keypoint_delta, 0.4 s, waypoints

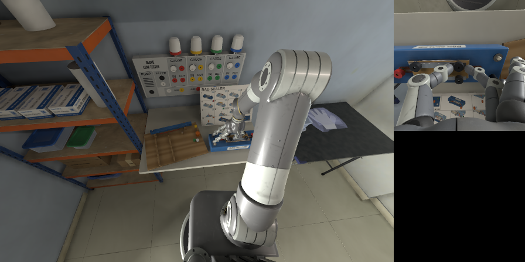R 227 730 514, 0 100 0, -100 0 -4, 26, tips 0 -27 175, 30 115 165, 0 22 177, -30 111 168. Base. Camera 1683, 0 79 61, 100 0 0

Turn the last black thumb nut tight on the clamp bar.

R500502500480500531521500469t500503501i500510491m500498501r500513489 B500500500
